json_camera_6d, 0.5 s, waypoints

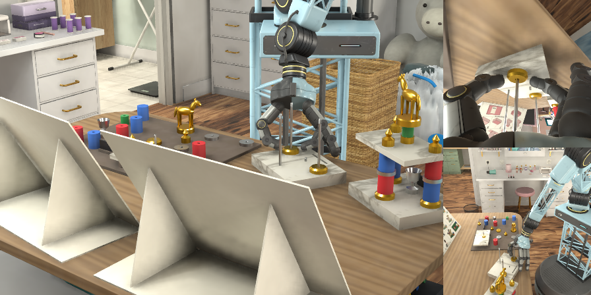R 170 3 1819, -6 99 -15, 99 5 -11, 47, tips 0 -36 158, 30 110 169, 0 34 161, -30 108 169. Camera 659, -2 -94 -34
{"arm": {"position": [0.170, 0.003, 1.819], "rotation": [0.101, 0.155, 0.983, 0.993, 0.046, -0.110], "gripper": 0.047, "thumb": [0.000, -0.036, 0.158], "index": [0.030, 0.110, 0.169], "middle": [0.000, 0.034, 0.161], "ring": [-0.030, 0.108, 0.169]}}

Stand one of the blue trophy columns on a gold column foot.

{"arm": {"position": [0.170, -0.017, 1.815], "rotation": [0.104, 0.120, 0.987, 0.993, 0.043, -0.110], "gripper": 0.050, "thumb": [0.000, -0.038, 0.159], "index": [0.030, 0.124, 0.157], "middle": [0.000, 0.035, 0.162], "ring": [-0.030, 0.124, 0.158]}}
